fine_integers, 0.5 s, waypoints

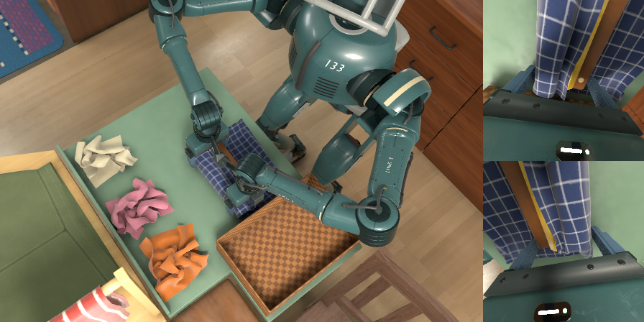R 420 -47 16, 0 0 -100, 100 0 0, 101. L 418 129 16, -1 0 -100, -100 0 1, 101. Base. Camera 734 437 1212, -28 -31 -91, -79 61 4
41978,-4681,1616,-22222,-22124,4,10053,41842,12869,1567,22207,-22098,-51,10094,0,0,0

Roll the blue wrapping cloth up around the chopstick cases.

41975,-4674,1616,-22225,-22125,5,9157,41840,12877,1564,22209,-22093,-55,9194,-2,-2,0
